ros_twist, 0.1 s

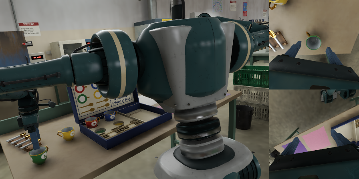R 305 -371 308, 0 0 -100, 0 100 0, 110. L 376 455 98, 0 0 -100, -100 2 0, 86. Base. Camera -451 379 449, 88 -40 -24, -43 -90 -10

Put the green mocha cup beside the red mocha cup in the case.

right_twist: {linear: {x: 0.000, y: 0.000, z: 0.000}, angular: {x: 0.00, y: 0.00, z: 0.00}}
right_gripper: {position: 0.110}
left_twist: {linear: {x: -0.003, y: 0.001, z: -0.025}, angular: {x: 0.00, y: 0.00, z: 0.00}}
left_gripper: {position: 0.086}
cmd_vel: {linear: {x: 0.000, y: 0.000}, angular: {z: 0.00}}
